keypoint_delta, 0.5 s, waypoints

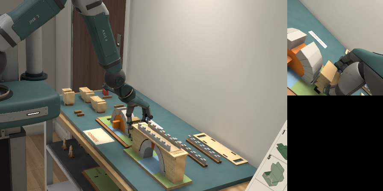R 23 639 1404, 2 100 -1, 85 -1 53, 35, tips 15 19 125, 21 70 125, 4 69 125. Base. Camera 732, 2 35 94, 100 -7 0

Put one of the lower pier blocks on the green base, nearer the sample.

R501510499512500508487500493t501514498i500493498m500494498
